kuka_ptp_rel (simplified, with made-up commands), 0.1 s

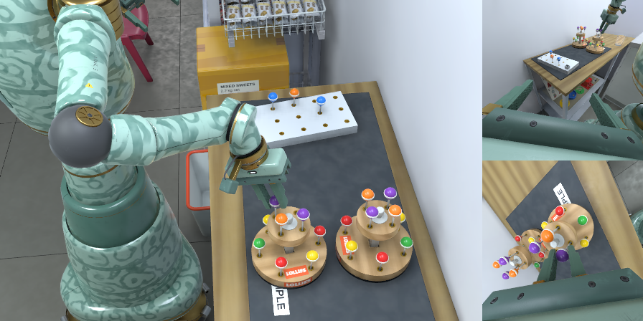R joints 90 121 -117 125 71 -68 -5, 205 -573 179, 21 -28 -94, -62 70 -34, 22. L joints 5 65 -42 124 124 -27 96, 315 133 199, 27 -90 -35, -96 -20 -22, 110. Torso joints 451. Base. Camera -205 -1184 1095, 33 59 -73, 84 -54 -6

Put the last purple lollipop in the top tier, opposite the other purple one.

R: PTP_REL {A1 -0.01, A2 -0.04, A3 -0.10, A4 -0.09, A5 -0.10, A6 0.14, A7 -0.02}
R: GRIP(18.4)
